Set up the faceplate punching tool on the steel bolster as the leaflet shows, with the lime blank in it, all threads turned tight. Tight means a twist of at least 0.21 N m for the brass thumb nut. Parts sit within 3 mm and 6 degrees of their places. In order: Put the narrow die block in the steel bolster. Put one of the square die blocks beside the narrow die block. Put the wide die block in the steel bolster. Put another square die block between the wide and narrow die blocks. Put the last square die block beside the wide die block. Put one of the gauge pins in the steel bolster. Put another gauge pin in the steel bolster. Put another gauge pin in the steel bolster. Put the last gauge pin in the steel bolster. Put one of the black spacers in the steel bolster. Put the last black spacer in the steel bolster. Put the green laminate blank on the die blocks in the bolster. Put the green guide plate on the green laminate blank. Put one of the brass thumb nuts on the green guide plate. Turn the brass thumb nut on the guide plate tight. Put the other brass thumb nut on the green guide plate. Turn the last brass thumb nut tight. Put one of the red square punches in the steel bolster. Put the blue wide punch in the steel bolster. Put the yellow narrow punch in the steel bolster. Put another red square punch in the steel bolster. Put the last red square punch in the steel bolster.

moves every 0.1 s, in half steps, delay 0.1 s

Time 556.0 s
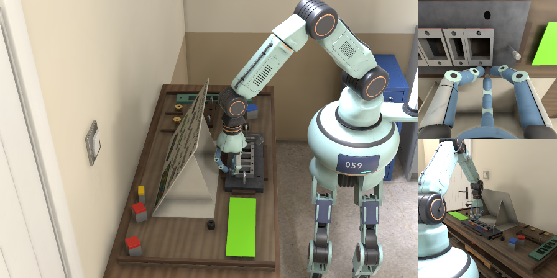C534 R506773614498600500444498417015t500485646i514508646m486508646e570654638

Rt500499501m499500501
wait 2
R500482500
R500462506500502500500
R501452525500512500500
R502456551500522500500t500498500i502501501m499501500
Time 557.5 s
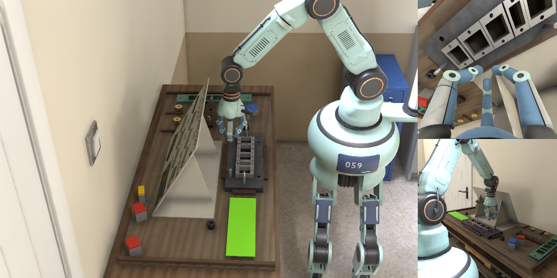C534 R507764653499600500407499463020t500482647i516509647m484509647e574644656

R497506603501546499500
R493504602501544499500
R481504600501542499500
R469504596501542499500
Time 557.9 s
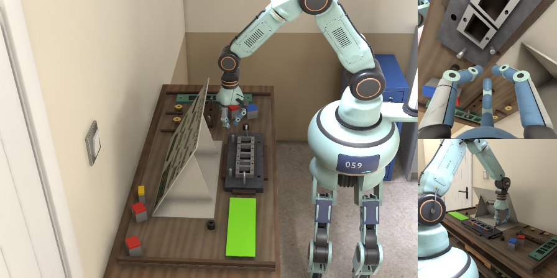C534 R507765673499600499400499493020t500482647i516509647m484509647e572645665

R451506586501536499500
R438504571501530501500
R439506555501522501500
R446510540500516500500
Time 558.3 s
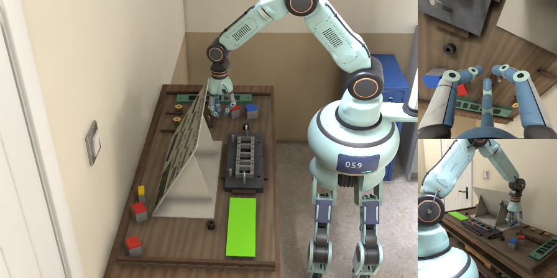C534 R497766694500600499403500525020t500482647i516509647m484509647e563650675

R463514526501510501500
R479516514501506501500
R492510506
R499504501
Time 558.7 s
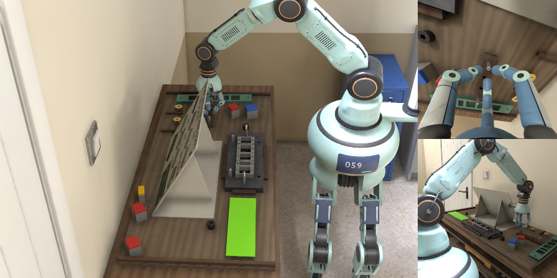C534 R489769701500600500406500533020t500482647i516509647m484509647e557656679

hold
hold
R498510496
R497522494
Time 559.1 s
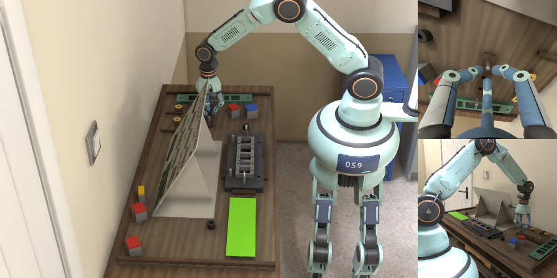C534 R488769701500600500406500533020t500482647i516509647m484509647e556657679

R498526496
R500522500
R500512500
R500504500
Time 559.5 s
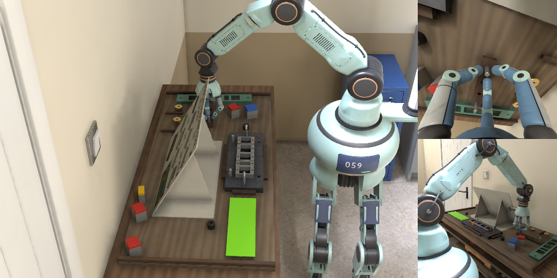C534 R488774700500600500406500533020t500482647i516509647m484509647e554659679

hold
Rt500506500i495497500m505497500
hold
Rt500506500i494497500m505497500
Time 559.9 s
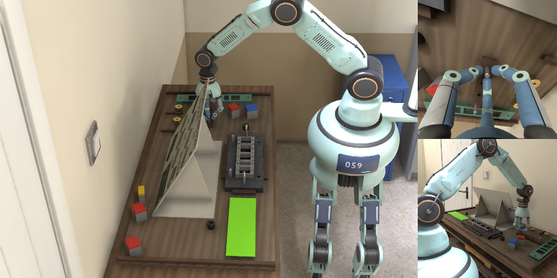C534 R488774700500600500406500533018t500483647i515509647m485508647e554659679

Rt500506499i494497499m506497499
Rt500506499i494497499m506497499
Rt500502499i497498498m503499498
Rt500504498i493496496m507496496
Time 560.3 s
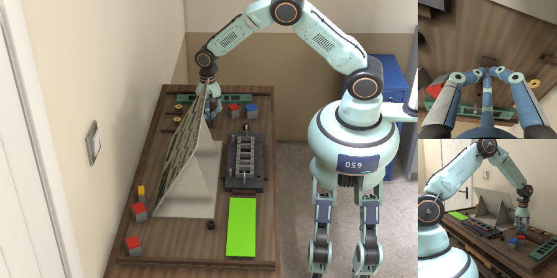C534 R488774700500600500406500533006t500490647i510506648m490506648e554659679

Rt500507496i489493493m511494493
Rt500509495i488493493m512493493
hold
hold
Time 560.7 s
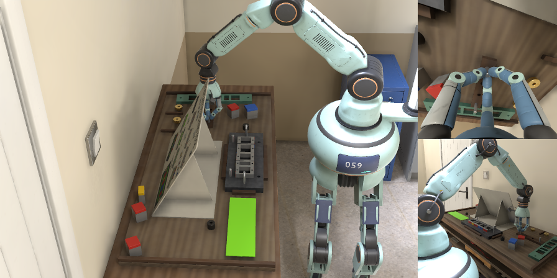C534 R488774700500600500406500533005t500490646i509505647m490505647e554659679

R500486500
R501472499
R512466490500498500500
R526466475
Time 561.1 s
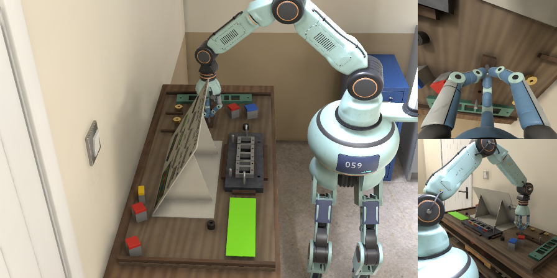C534 R488771700500600500406500533005t500490646i509505647m490505647e555658679

R546470456501496499500
R565478438501494499500
R572484428500494500500
R572486425499494499500
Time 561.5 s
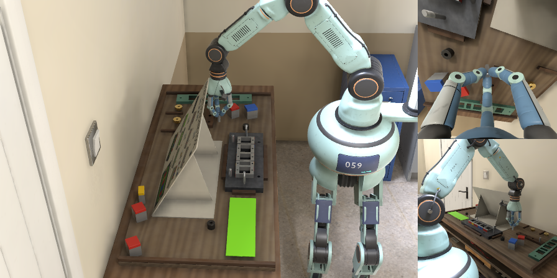C534 R500765689500600501405500530005t500490646i509505647m490505647e564649673

R566486419499494499500
R560488414499494499500
R553490410499492499500
R546492406499492499500
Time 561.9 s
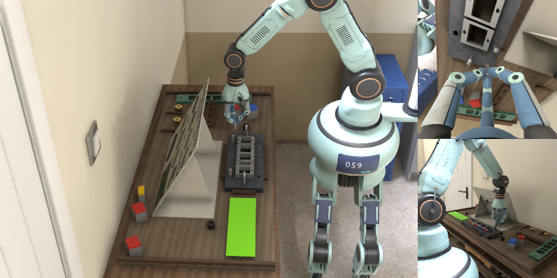C534 R512762673500600500403499526005t500490646i509505647m490505647e577642664

R540494404499492499500
R534496401499492499500
R527498397499490499500
R523500396499490499500
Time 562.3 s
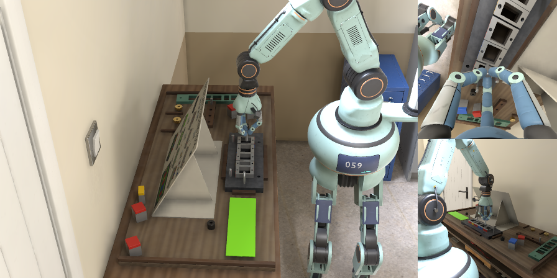C534 R521761652500600501402500520005t500490646i509505647m490505647e585639656

R521500397499492499500
R521500397497492500500
R520502402497492500500
R516504409499492499500
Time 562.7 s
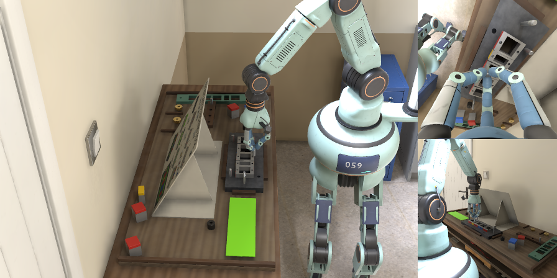C534 R527761627500600500401500512005t500490646i509505647m490505647e588639648

R513514427499494499500
R511524447497496500500
R506530470
R502526489500498500500
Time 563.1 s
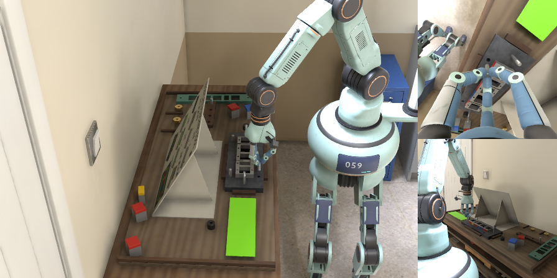C534 R530765613500600500400500508005t500490646i509505647m490505647e587642641

R500516497
R500506500
hold
hold
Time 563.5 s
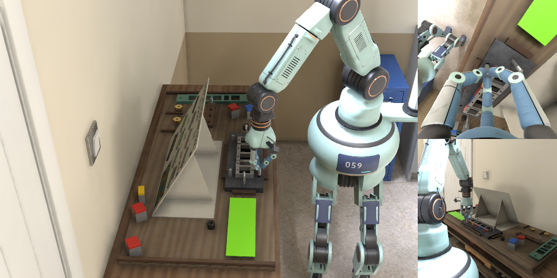C534 R530768612500600500400500508005t500490646i509505647m490505647e585644639

R499506501497500503500
R499512501495502506500
R500514503
R500514500
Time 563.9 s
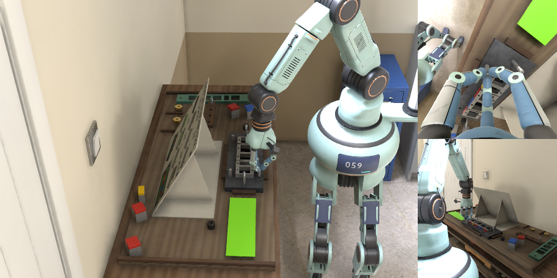C534 R530770612498600498400498508005t500490646i509505647m490505647e585644640

R500516500
R500514500
R500508500
hold
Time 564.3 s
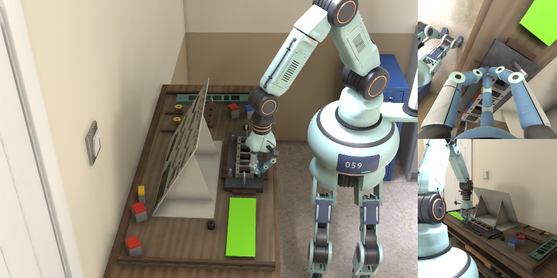C534 R529773612498600498400498509005t500490646i509505647m490505647e583645639

hold
Rt500505497i491495495m509495495
Rt500502499i497498498m503498498
Rt500499500i501501500m499501500
Rt500497500i503502500m497502500
Rt500495500i504502500m496503500
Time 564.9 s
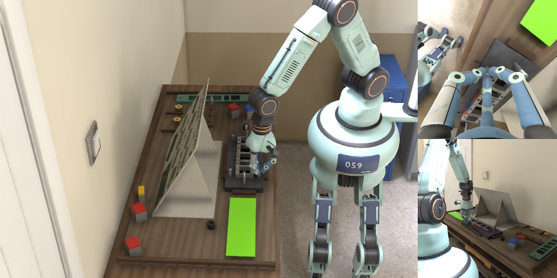C534 R530773612498600498400498509007t500489646i510506647m490506647e583645639

hold
Ri503502500
hold
hold
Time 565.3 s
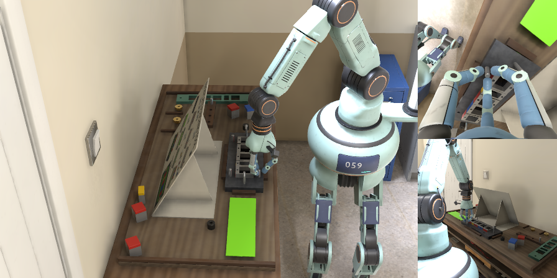C534 R530773612498600498400498509016t500484646i514508647m486508647e583645639

Rt500499500
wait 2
R500480500
R499462507t500499500i501500500m499501500
R489466539500504500500
R476480573500508500500t500499500
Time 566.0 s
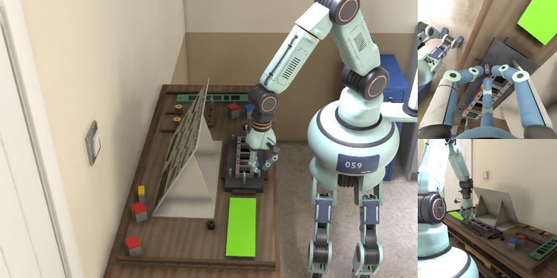C534 R529769613497600498400498509018t500483646i515509647m486509647e585643640

R469490596500512500500m499500500
R466496602501512499500
R466500605501512499500
R466502605501514499500
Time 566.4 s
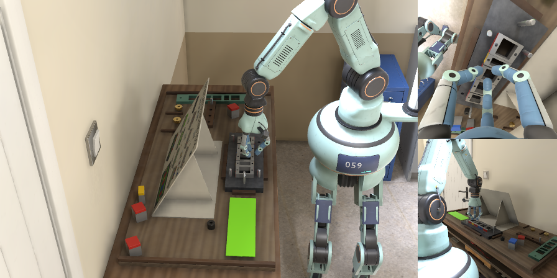C534 R524766629498600498401498515020t500482646i516509647m485509647e584641648

R467502603503514500500
R467502603503512500500
R467500603503512500500
R466500605503512500500
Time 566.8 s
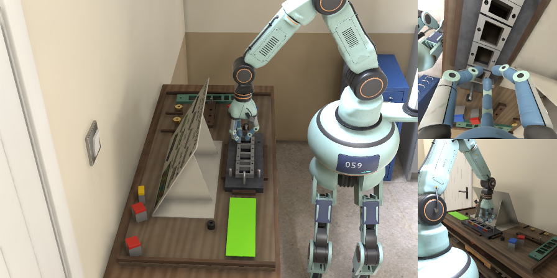C534 R516766654499600498403499526020t500482646i516509647m484509647e579642657

R466502605501512499500
R466500605500514500500
R466500605503514500500
R467500603503512500500
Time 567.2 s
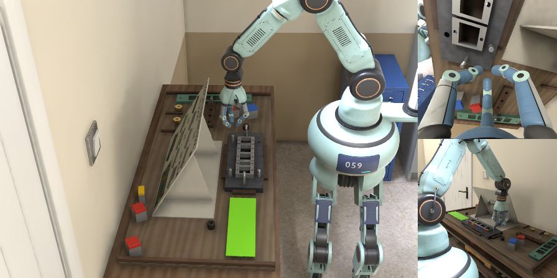C534 R509766677499600498406500535020t500482646i516509647m484509647e572644667

R467500603503512500500
R466500605503514500500
R467502603503514500500
R467502600500512500500
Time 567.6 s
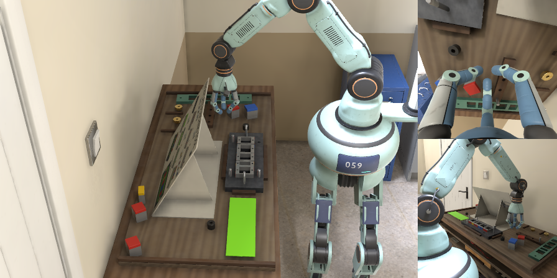C534 R502766700500600499410500544020t500482646i516509647m484509647e566649678

R466500602500512500500
R469500602503512500500
R471504590503510500500
R476508573501510501500
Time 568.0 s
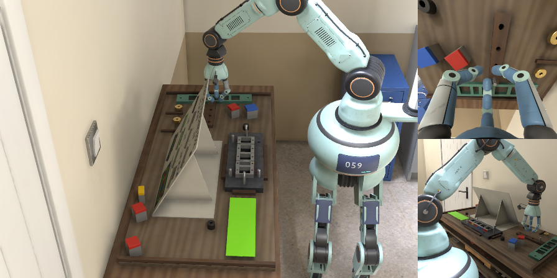C534 R495766723500600499415501552020t500482646i516509647m484509647e560656690

R485512549
R493516526501504501500
R496512510
hold
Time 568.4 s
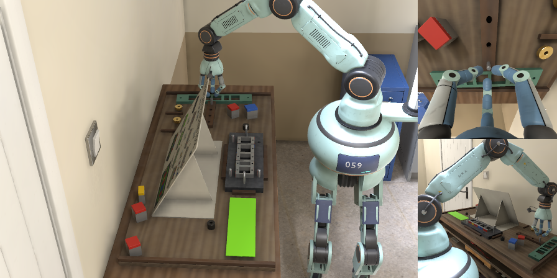C534 R491769734500600499418500557020t500482646i516509647m484509647e556661697

hold
hold
R498510496501498499500
R498522493
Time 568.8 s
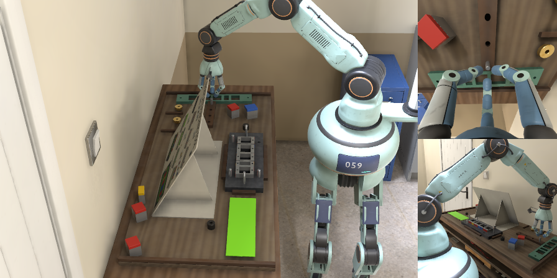C534 R491769735500600500418500557020t500482646i516509647m484509647e556662697

R498526496
R499522499
R500512500
R500504500
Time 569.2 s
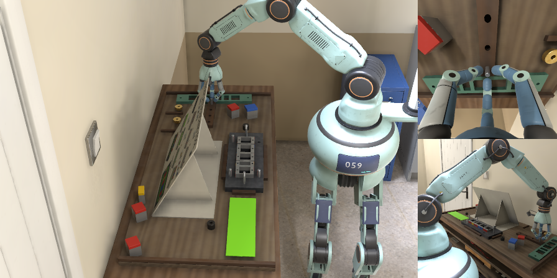C534 R491774734500600500417500556020t500482646i516509647m484509647e554664698

hold
Rt500505500i495497500m505497500
hold
Rt500505500i495497499
Rt500505500i494497499m505497499
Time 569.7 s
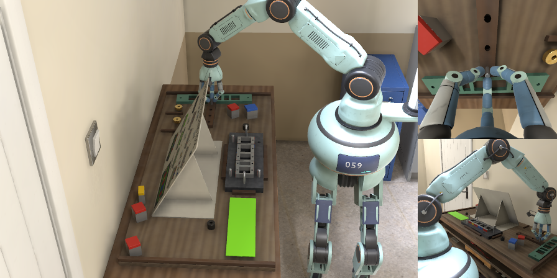C534 R491774734500600500417500556011t500487646i512507647m488507647e554664698

Rt500505500m505497500
Rt500501500i499500500m501499500
Rt500503498i495497497m505497497
Rt500506496i491495494m510495493
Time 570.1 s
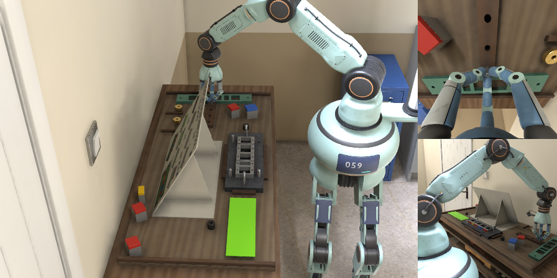C534 R491774734500600500417500556007t500489647i510506647m489506648e554664698

Rt500508495i489493493m512493492
hold
Ri490495494m510494494
hold
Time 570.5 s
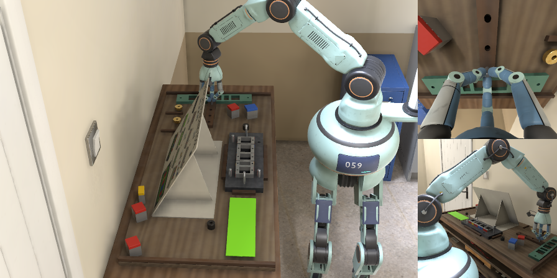C534 R491775734500600500417500556005t500489646i509505646m491505646e554664698

hold
R500486500
R500472500
R500456500
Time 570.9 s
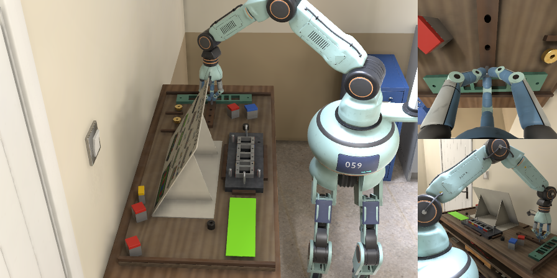C534 R491773734500600500417500556005t500489646i509505646m491505646e554664697

R504444496
R520440475500496500500
R539444452500490500500
R554464433500486500500
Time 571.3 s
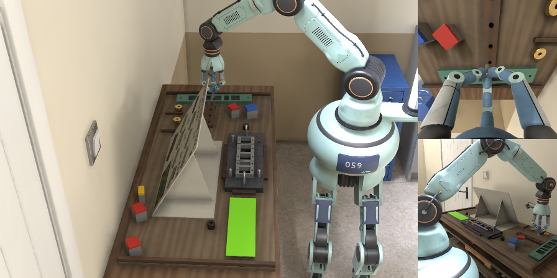C534 R492762732500600500417500555005t500489646i509505646m491505646e559657694

R562484421499484499500
R562496418499482499500
R562500418499482499500
R562504415499484499500
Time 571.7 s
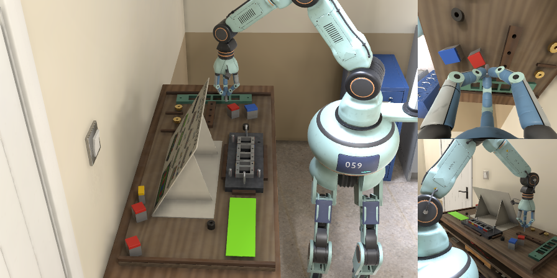C534 R507758713500600500410499543005t500489646i509505646m491505646e570646684

R557504414499484499500
R556506413500482497500
R552510412499480499500
R547514410499480499500
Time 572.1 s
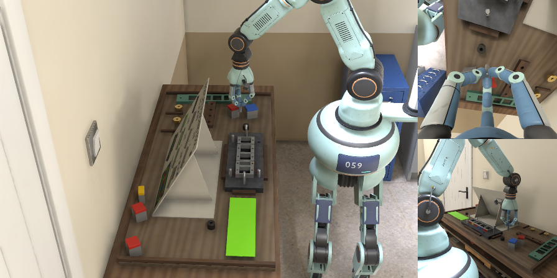C534 R519759694500600501405500531005t500489646i509505646m491505646e580639673

R544516408500482500500
R540516409500482500500
R537518412499482499500
R529520424497484500500
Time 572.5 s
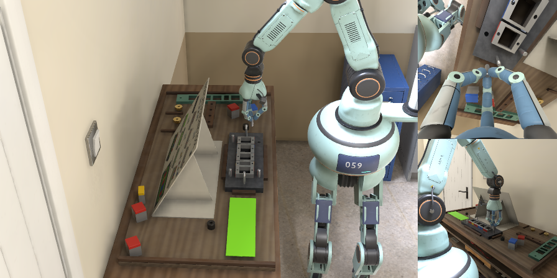C534 R528762677500600501402499519005t500489646i509505646m491505646e587637664

R523520440497486500500
R515520460499490499500
R509520478
R502514491
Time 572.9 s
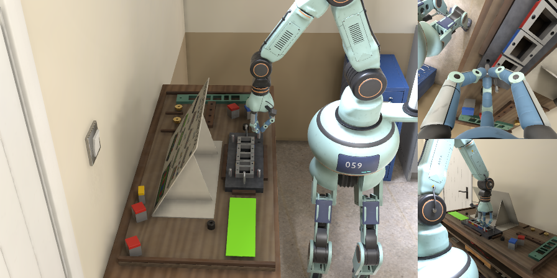C534 R533767663500600501400500508005t500489646i509505646m491505646e588637659

hold
hold
hold
R500506500499498501500
R500514500
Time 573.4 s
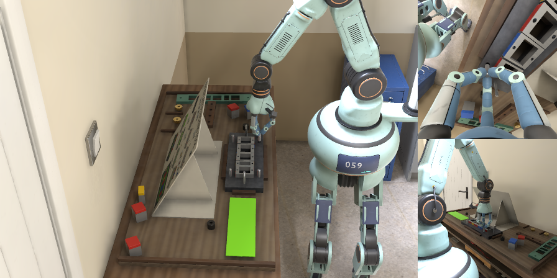C534 R533768662500600500400500508005t500489646i509505646m491505646e587637659

R499516501
R500514500
R500514500
R500514500
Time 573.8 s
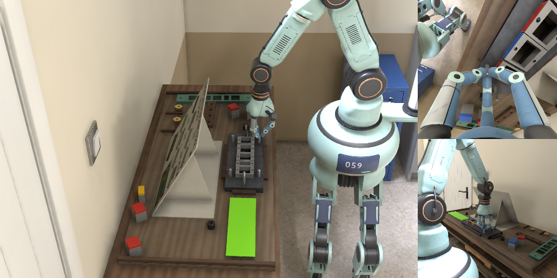C534 R533771662500600500400500507005t500489646i509505646m491505646e585638659

hold
R500502500
hold
hold
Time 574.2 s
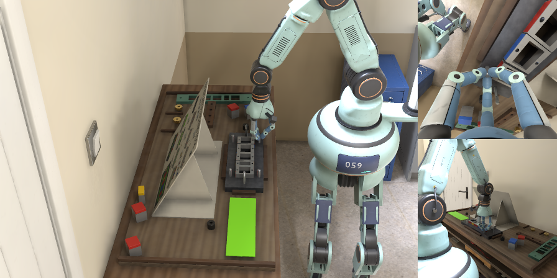C534 R533773662500600500400500508005t500489646i509505646m491505646e583639658

Rt500504498i495497497m505497497
Rt500501500i499500500m501500500
Rt500498500i502501500m498501500
Rt500496500i503502500m497502500
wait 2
